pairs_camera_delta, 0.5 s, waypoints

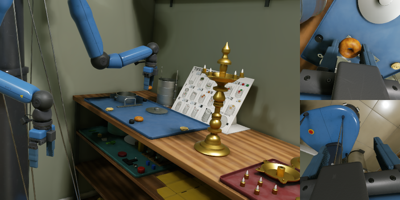R -403 218 1108, -9 97 23, -24 21 -95, 94. L -11 -79 1749, -11 94 31, -41 24 -88, 45. Base. Camera 1308, 8 -97 -24

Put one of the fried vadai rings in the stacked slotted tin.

R: position x=+0 y=+0 z=+0 | L: position x=+48 y=-62 z=+26 rotation rx=+1.4 ry=-30.8 rz=-10.9 grip=-2 | base forward=+0 left=+0 turn_left=+0.0
